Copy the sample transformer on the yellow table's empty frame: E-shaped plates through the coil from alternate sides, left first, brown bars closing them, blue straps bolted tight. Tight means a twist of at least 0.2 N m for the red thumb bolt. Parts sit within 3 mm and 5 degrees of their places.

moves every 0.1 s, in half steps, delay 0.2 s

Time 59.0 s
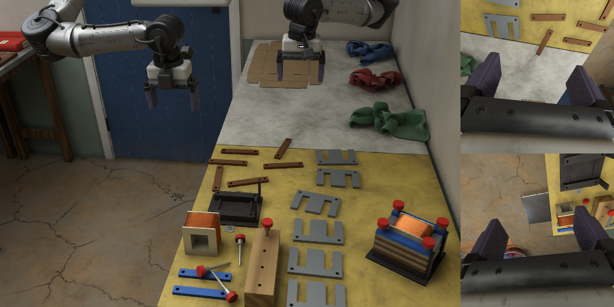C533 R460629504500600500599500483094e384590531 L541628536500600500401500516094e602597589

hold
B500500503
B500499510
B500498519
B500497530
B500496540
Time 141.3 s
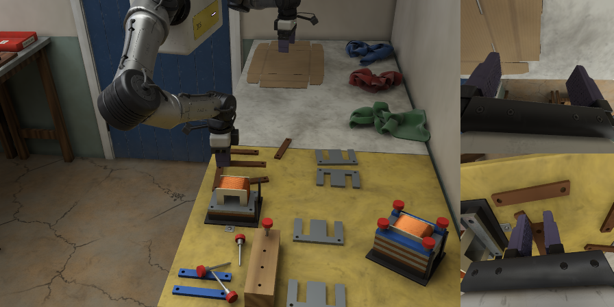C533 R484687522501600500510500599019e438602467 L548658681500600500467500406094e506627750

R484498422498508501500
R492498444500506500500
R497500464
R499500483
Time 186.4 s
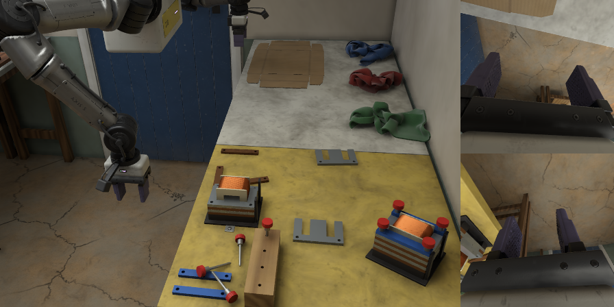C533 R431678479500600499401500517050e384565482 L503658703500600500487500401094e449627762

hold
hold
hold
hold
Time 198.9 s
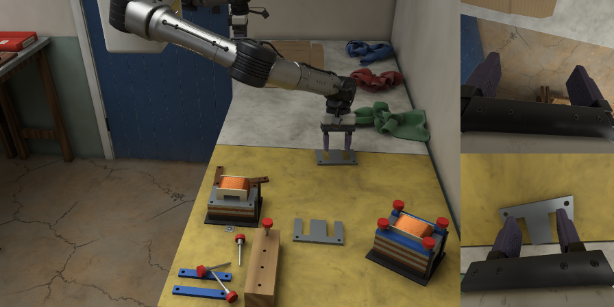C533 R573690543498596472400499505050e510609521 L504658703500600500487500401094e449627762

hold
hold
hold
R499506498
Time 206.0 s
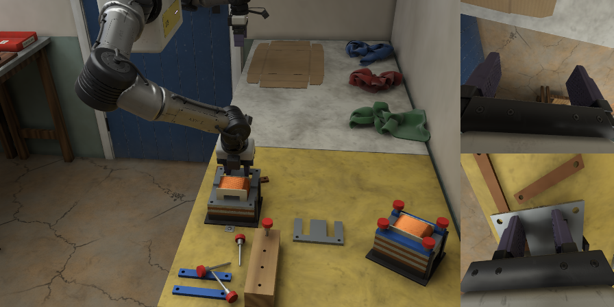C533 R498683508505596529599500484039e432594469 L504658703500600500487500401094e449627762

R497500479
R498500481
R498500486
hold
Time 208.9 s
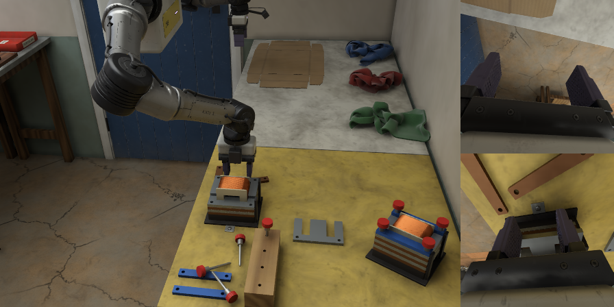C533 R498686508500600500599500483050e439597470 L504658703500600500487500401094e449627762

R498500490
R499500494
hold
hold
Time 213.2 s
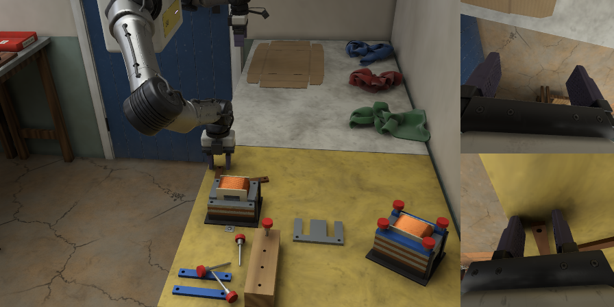C533 R484699540500600496600500491036e453615477 L504658703500600500487500401094e449627762

hold
hold
hold
hold
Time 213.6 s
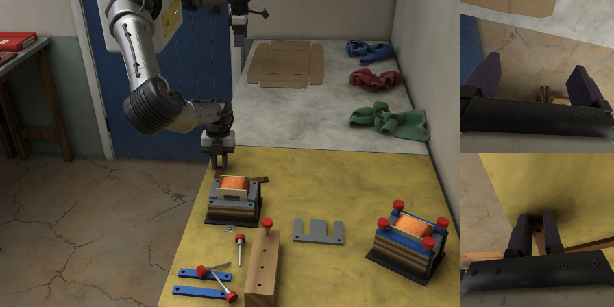C533 R484699540500600496600500491019e453615477 L504658703500600500487500401094e449627762

hold
R500494500
R500484500502498499500
R499466494500492500500
R499450487500484500500
R498434481500476500500e478454481
R498424477500468500500e474446481
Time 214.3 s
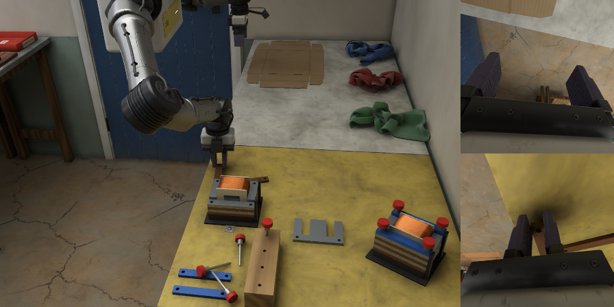C533 R484694540500600497600500495019e451611475 L504658703500600500487500401094e449627762

R497416475500462500500
R498416472501460502500
R496424462501460502500
R495436450500458500500
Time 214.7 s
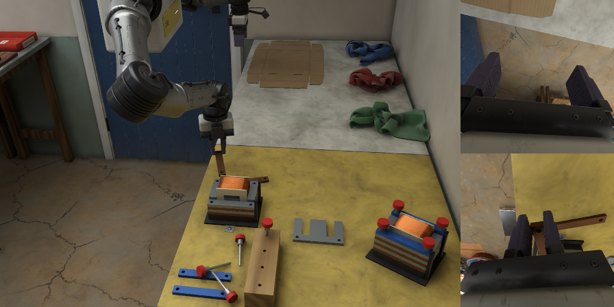C533 R483678535501600497598499518019e443599471 L504658703500600500487500401094e449627762

R490456430500456500500
R488474411500454500500
R487490398500452500500
R488496391498452501500
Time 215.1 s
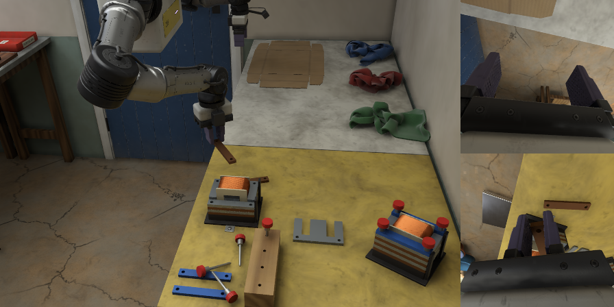C533 R482667523501600499588500547019e426590468 L504658703500600500487500401094e449627762

R486500388498452501500
R486500388500450500500
R485502390500450500500e450484510
R487506398498452501500e462492508
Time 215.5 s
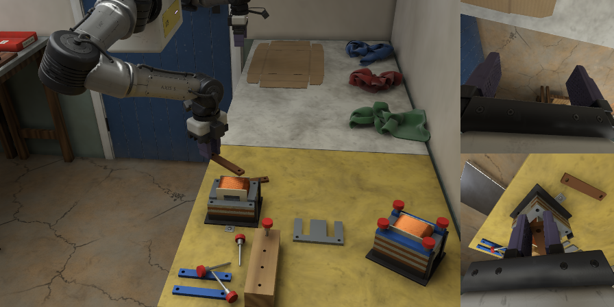C533 R479666501501600499567500574019e411582470 L504658703500600500487500401094e449627762

R491522416498452501500
R492540440498454501500
R496554467500460500500
R498558486500468500500
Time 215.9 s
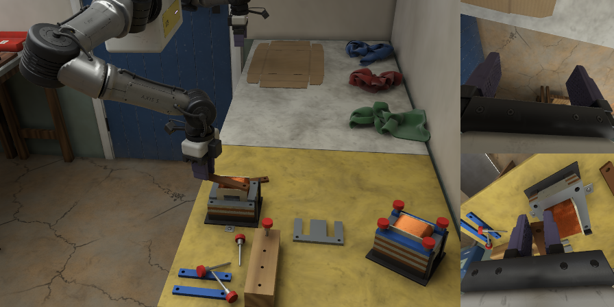C533 R476669481500600500538500593019e407582471 L504658703500600500487500401094e449627762

R501548497500478500500
R502530499499486498500
R500512500
hold
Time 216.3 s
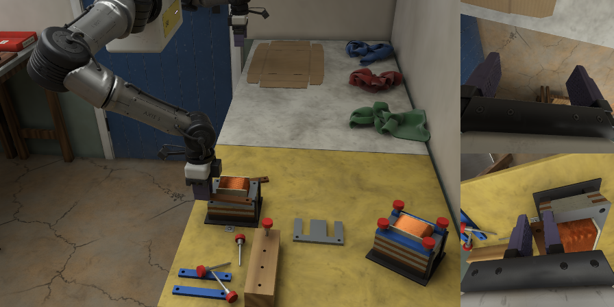C533 R476680478500600500518500598019e412584470 L504658703500600500487500401094e449627762

R500500500500498500500
hold
hold
R502500504
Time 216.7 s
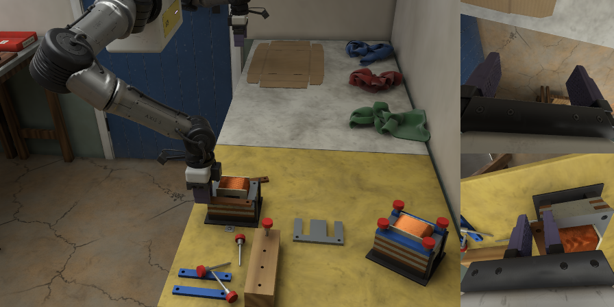C533 R476681478500600500516500599019e412584470 L504658703500600500487500401094e449627762

R502504505
R506508508
R507510510499502498500
R508510512
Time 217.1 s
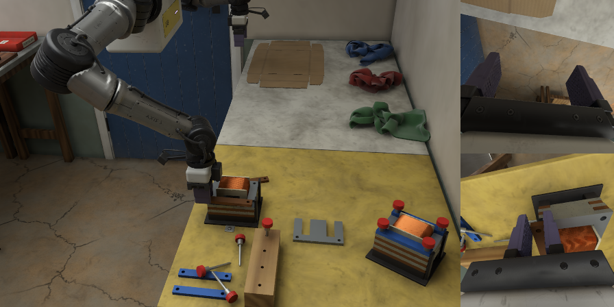C533 R476682479500600500516500599019e413585470 L504658703500600500487500401094e449627762

R507506510
R505504506
hold
hold
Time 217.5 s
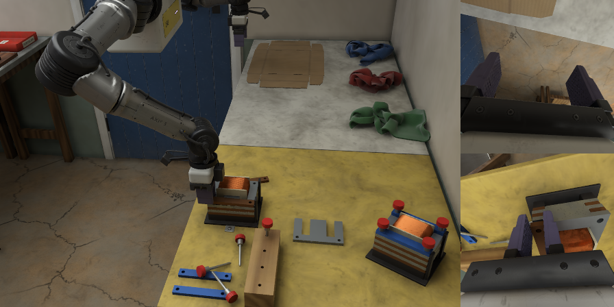C533 R478683481501600500517500599019e415586469 L504658703500600500487500401094e449627762

R501500502500500500510
R501500502500500500509
hold
hold
R500500500
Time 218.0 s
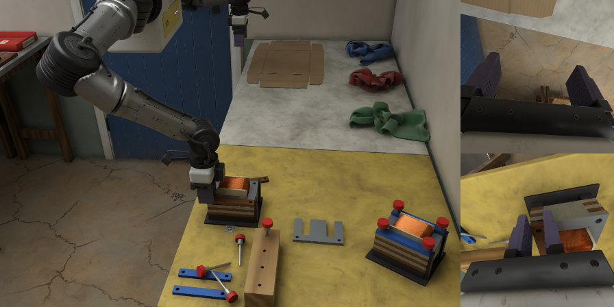C533 R478684481501600500517500599024e416586469 L504658703500600500487500401094e449627762

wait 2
R496496500
R489490500
R484480503501498502500
R486472502501494502522
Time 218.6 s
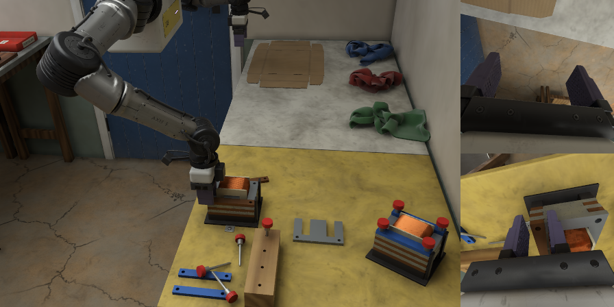C533 R478683482501600500517500599028e414585469 L504658703500600500487500401094e449627762

R501468497499486503500
R521466493500476504500
R549468487501464506500
R572470479500454509500
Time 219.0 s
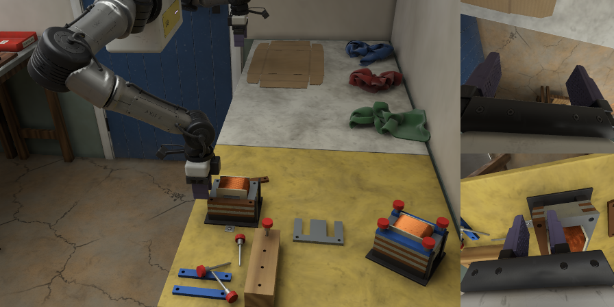C533 R476677481499600499510501600028e412583470 L504658703500600500487500401094e449627762

R589478473498446510500
R599484471496442511500
R603496471496438511500
R603508471494438511500
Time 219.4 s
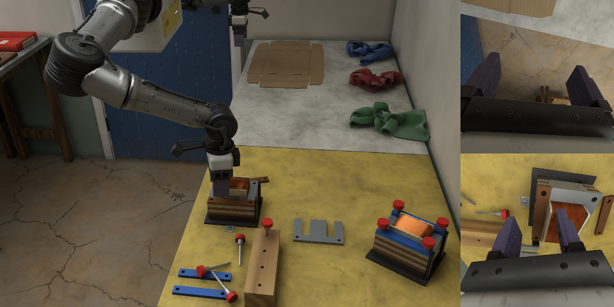C533 R491672477493600498476500597050e425588468 L504658703500600500487500401094e449627762

R601520470493438510500e606530511
R602530469491438509500
R600538468490438507500
R596546470490438507500
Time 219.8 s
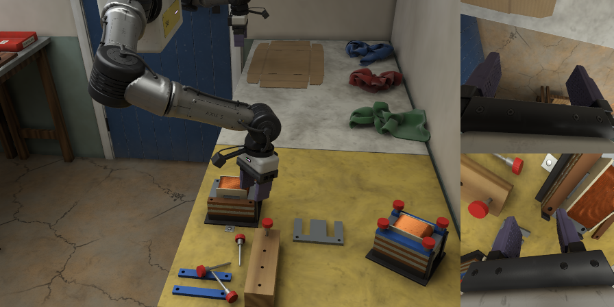C533 R512674471488599491437500577050e446595470 L504658703500600500487500401094e449627762

R593548469489440505500
R592548470489442505500
R579542475490450502500
R564534482492460501500
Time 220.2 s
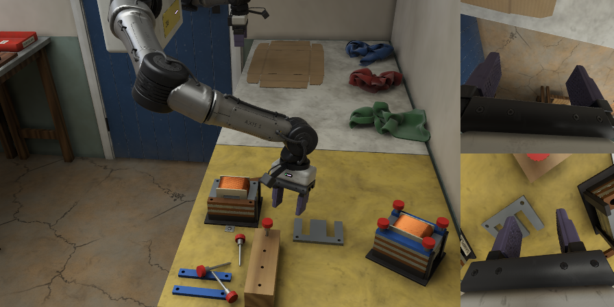C533 R532683464490597479410500543050e466603478 L504658703500600500487500401094e449627762

R544524485493472499500
R526516488494482501500
R510506493e512498508
R504502498
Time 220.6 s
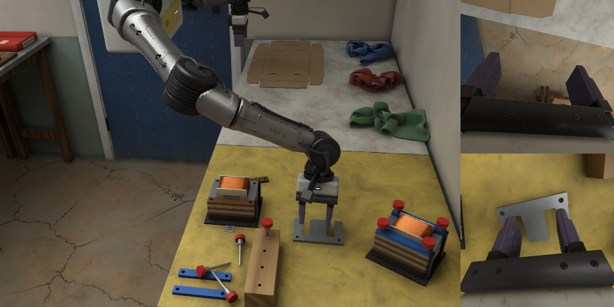C533 R544689461495596473402500519050e475608484 L504658703500600500487500401094e449627762

R502500499499500498500
hold
hold
R499506498
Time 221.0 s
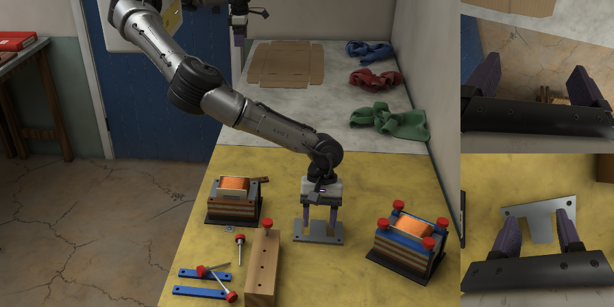C533 R545690460495596472401500517050e476607484 L504658703500600500487500401094e449627762

R500512500
R500522500
R501528502
R500528500
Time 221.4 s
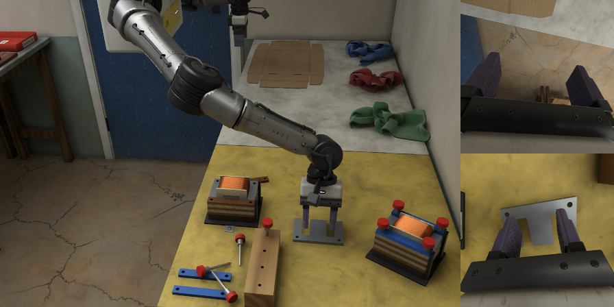C533 R545691460495596472401500517050e477608485 L504658703500600500487500401094e449627762

R502524499
R502518499
R500514500
hold
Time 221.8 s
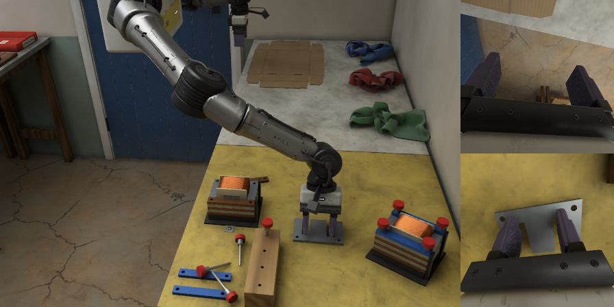C533 R545697460495596472401500517050e479612487 L504658703500600500487500401094e449627762

hold
R500500500500500500460
R500500500500500500460
R500500500500500500460
hold
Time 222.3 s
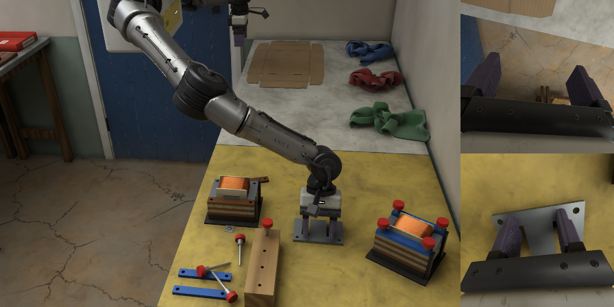C533 R545698460495596472401500517050e479612487 L504658703500600500487500401094e449627762

R500500500500500500460
R500500500500500500490
R500500500500500500490
R500500500500500500490
